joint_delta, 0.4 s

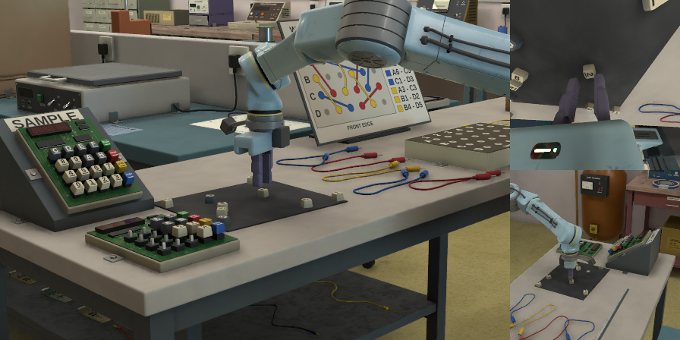R joints 33 70 -68 85 43 85 118, 297 -544 898, 1 0 -100, -96 -30 -1, 24. Torso joints 542. Camera 1334 548 1259, -66 -71 -23, -73 68 -2

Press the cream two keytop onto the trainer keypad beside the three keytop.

R506504499497502501507500
